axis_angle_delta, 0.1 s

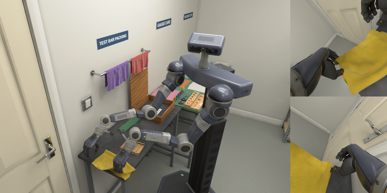R 713 -126 877, 9 4 -100, 90 43 10, 25, tips 15 27 124, 21 66 126, 4 67 125, -13 67 121, -28 69 109. L 580 42 876, -6 -2 -100, -95 -29 7, 21, tips 15 -29 124, 21 -65 125, 4 -66 125, -13 -64 122, -28 -65 109. Base. Camera 807 880 1831, -36 -80 -48, -91 41 1

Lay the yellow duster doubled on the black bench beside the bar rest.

right position: 0.0 0.0 0.0; gripper: 2.5; thumb: 0.0 0.0 0.0; index: 0.0 0.1 -0.1; middle: 0.0 0.0 0.0; ring: 0.0 0.0 0.0; little: 0.0 0.0 0.0
left position: 0.3 0.2 -0.1; gripper: 1.3; thumb: 0.0 -0.4 0.0; index: 0.0 0.5 -0.1; middle: 0.0 0.3 0.0; ring: 0.0 0.5 0.0; little: 0.0 0.3 0.0
base: 0.0 0.0 0.0
